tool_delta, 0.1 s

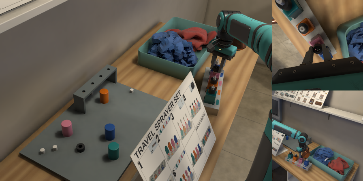R 393 707 1049, 0 100 0, -77 0 63, 28. Base. Camera 824, 3 63 78, 100 -5 0

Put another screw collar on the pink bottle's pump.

R500500504500500500494 B500500500
